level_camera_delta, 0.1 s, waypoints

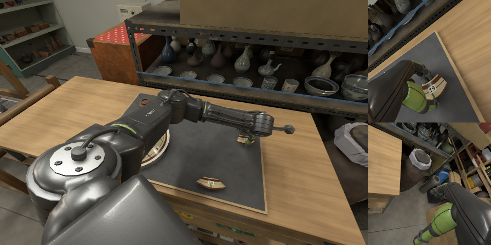R 469 230 -114, 0 100 0, 71 0 70, 96, tips 15 -12 123, 21 106 124, 4 106 125, -13 107 122, -28 104 102. L 280 564 444, 1 100 -1, -15 -1 -99, 42, tips 15 -18 125, 23 -75 125, 7 -75 126, -10 -40 66, -21 -40 60. Base. Head 46 46. Camera 593, 0 72 70, 100 0 0

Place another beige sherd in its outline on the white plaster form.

R500500500500500500500 L500496500500500501483t501487498i499505499m500505498r500500496l501500497 B500500500 E499500
